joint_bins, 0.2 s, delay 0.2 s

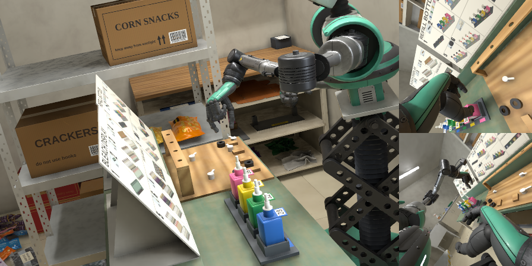R joints -27 12 -2 139 95 -80 14, 197 -5 183, -59 80 -1, 81 59 -1, 51, tips 15 14 124, 24 80 126, 6 80 125, -10 40 66, -21 39 60. L joints 104 62 -96 125 52 -107 78, 448 294 202, -15 36 -92, -88 -47 -3, 21, tips 15 -22 125, 15 -72 126, 7 -43 74, -10 -41 66, -22 -39 59. Torso joints 256. Base. Camera 200 1676 707, 22 -91 -34, -97 -17 -17

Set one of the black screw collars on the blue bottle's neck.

128 128 128 128 128 128 128 135 128 128 128 128 128 128 128 128 128 128 128 128 128 128 128 128 128 128 128 128 128 128 126 128 144 129 130 111 129 126 118 155 128 128 128 128 128 128 128 128 128 128
